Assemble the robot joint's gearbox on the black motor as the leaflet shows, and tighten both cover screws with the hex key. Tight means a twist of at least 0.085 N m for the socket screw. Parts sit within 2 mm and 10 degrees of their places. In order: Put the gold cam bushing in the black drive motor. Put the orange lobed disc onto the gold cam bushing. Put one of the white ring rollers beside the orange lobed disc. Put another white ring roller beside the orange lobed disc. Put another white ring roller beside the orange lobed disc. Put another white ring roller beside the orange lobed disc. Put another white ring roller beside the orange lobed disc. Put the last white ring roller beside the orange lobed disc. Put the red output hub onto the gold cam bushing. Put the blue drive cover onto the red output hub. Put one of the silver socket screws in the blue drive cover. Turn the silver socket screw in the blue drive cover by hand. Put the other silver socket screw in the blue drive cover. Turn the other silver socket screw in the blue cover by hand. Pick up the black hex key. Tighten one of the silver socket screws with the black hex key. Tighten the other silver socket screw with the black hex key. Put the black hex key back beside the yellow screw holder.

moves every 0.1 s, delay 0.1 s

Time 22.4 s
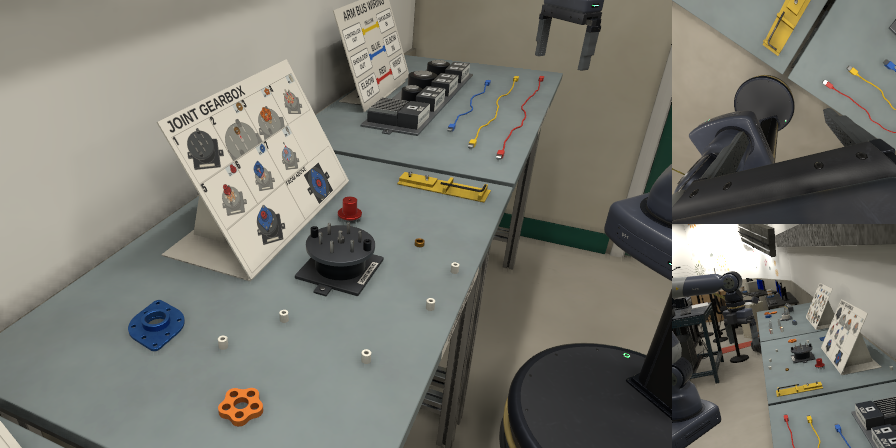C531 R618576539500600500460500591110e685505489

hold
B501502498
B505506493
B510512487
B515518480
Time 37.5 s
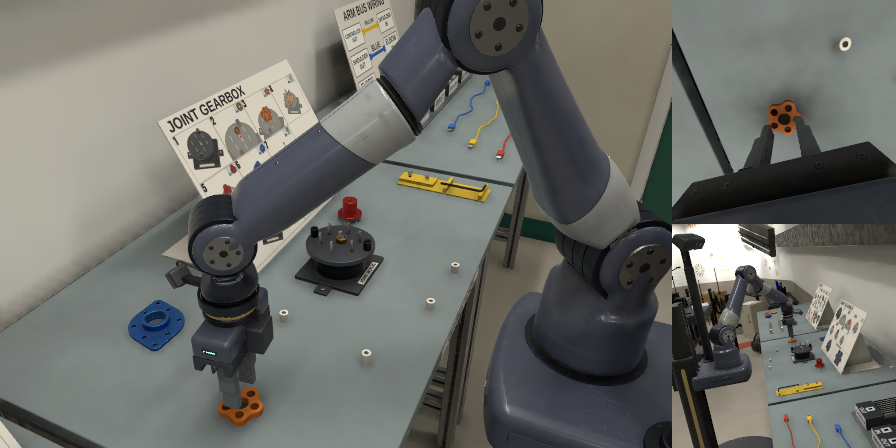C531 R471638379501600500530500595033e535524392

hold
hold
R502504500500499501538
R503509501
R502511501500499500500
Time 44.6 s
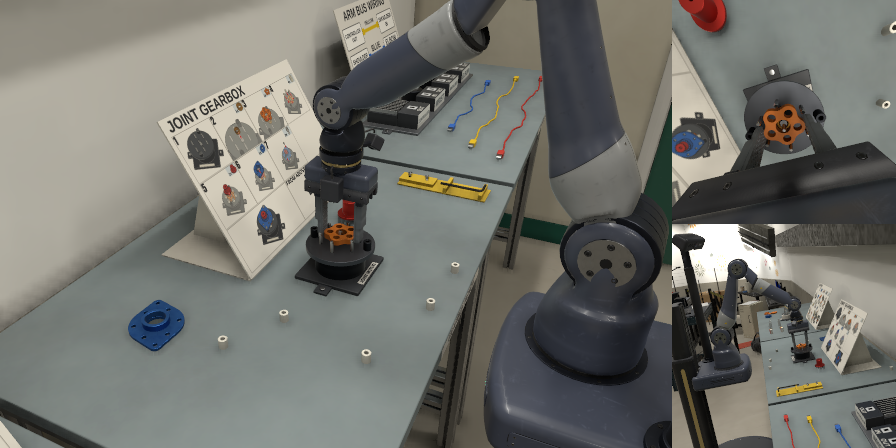C531 R505628457500600500590500457056e558513423

R502500500
R501501501
hold
R499500501
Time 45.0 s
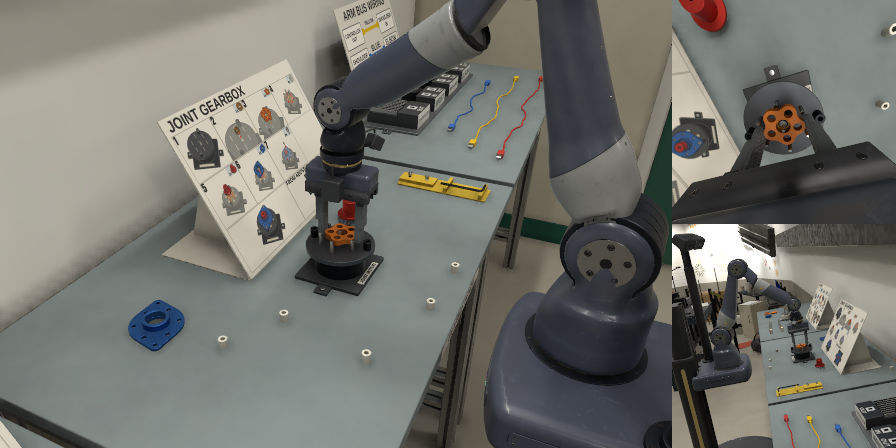C531 R505628457500600500590500457056e559513423

R499501500
hold
R500501499
R501500499
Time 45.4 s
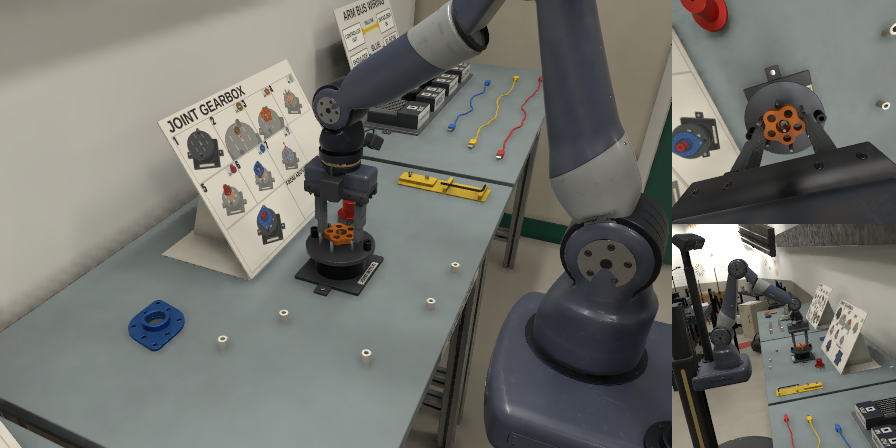C531 R504628457500600500590500457056e558513423

R502501499
hold
hold
R501501500
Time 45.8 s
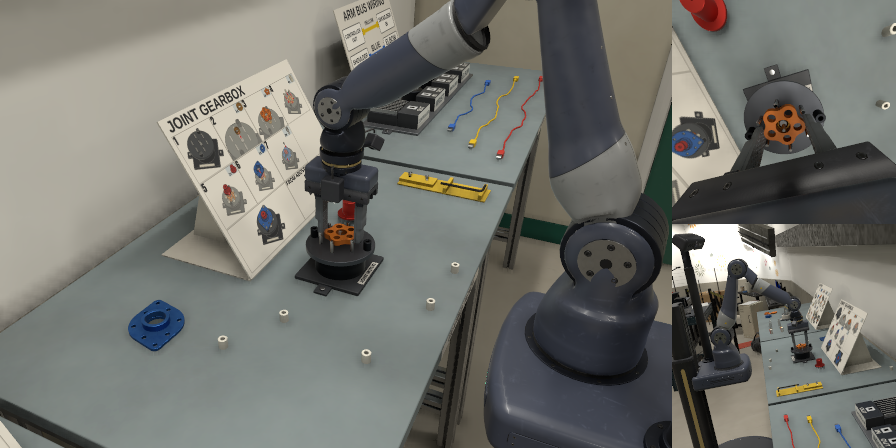C531 R505628457500600500590500457056e559513423

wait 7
R500502499
R500502500
R500501501
hold
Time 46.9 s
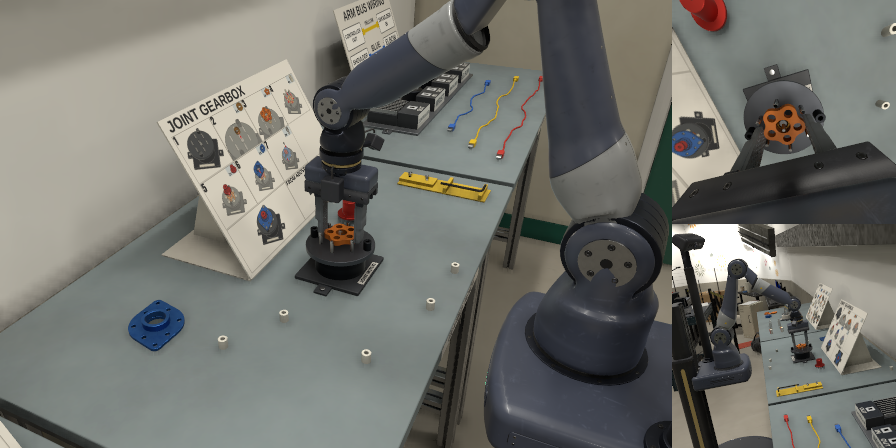C531 R505628457500600500590500457056e558513423

R501501501
hold
R502501501
hold
R502502499
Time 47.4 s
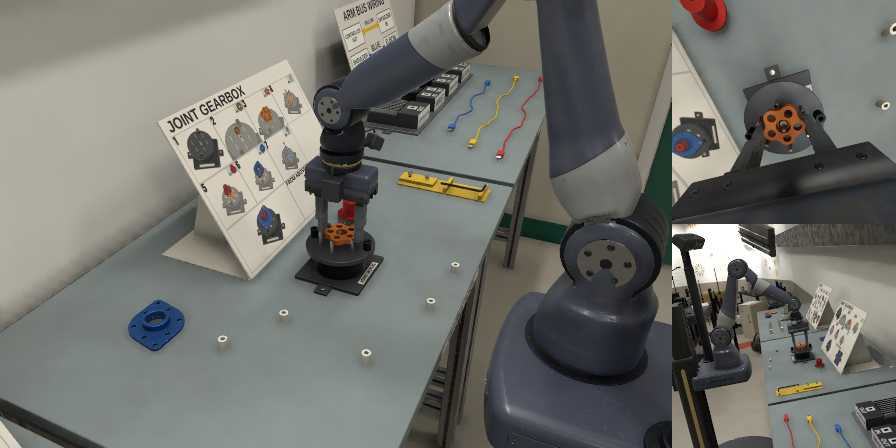C531 R505628457500600500590500457056e559513423

R502501498
hold
R500501498
R499502498
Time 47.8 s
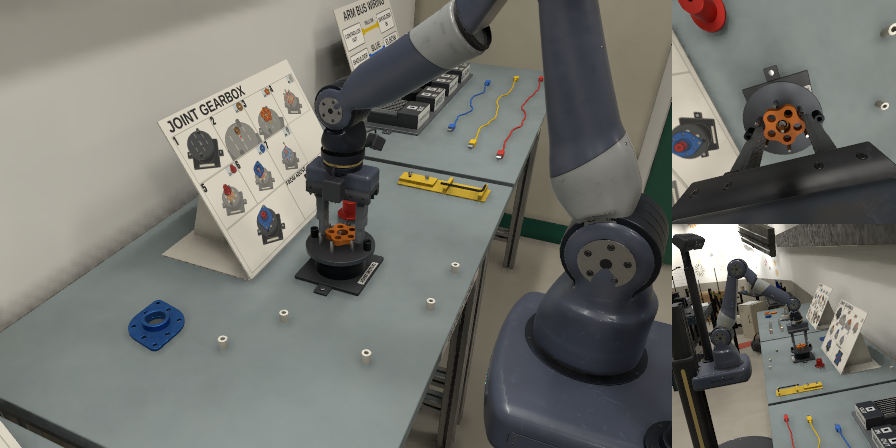C531 R505628457500600500590500457056e559513423

R499501498
R498501499
R498501501
hold
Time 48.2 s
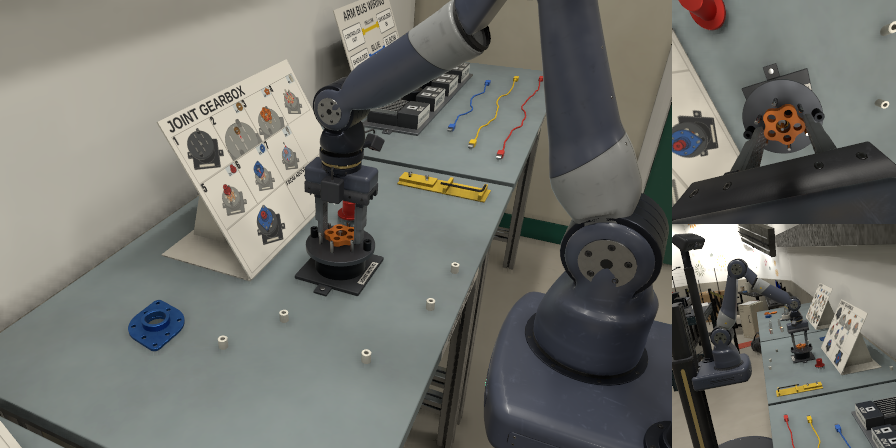C531 R505628456500600500590500457056e558513423

R499502502
R500501503
R500501503
R501501503
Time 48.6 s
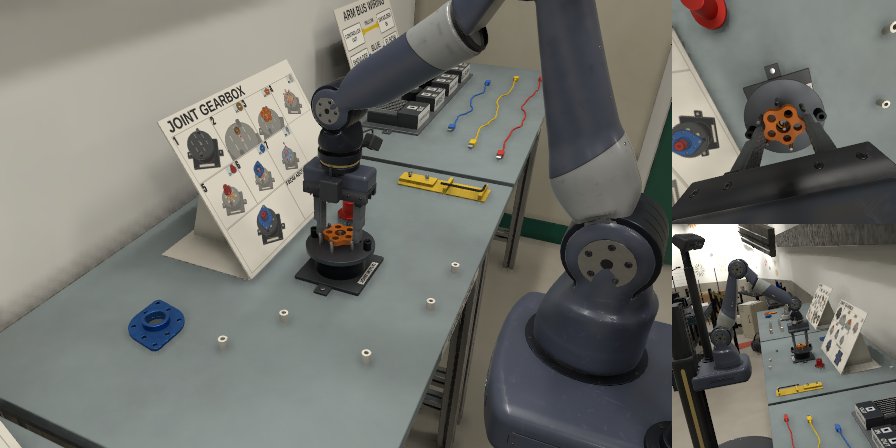C531 R504628457500600500590500457056e558513423

R501501503
R502502502
R503502500
R503501500
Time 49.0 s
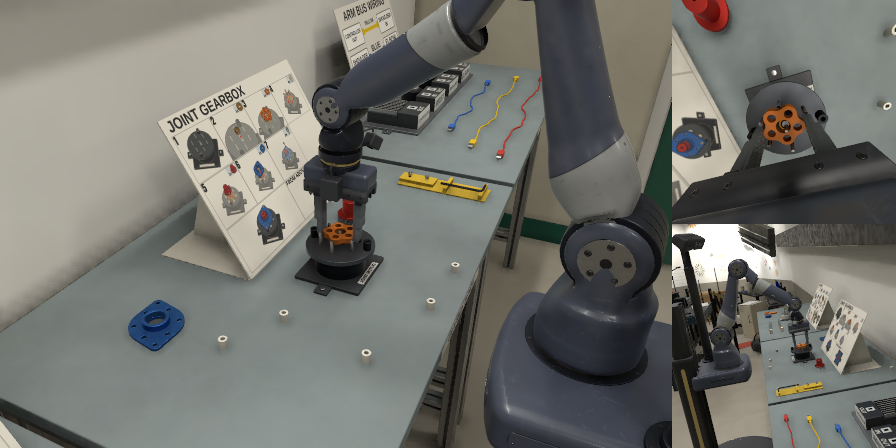C531 R504628457500600500590500457056e558513423

R504501500
hold
R502502499
R502501498
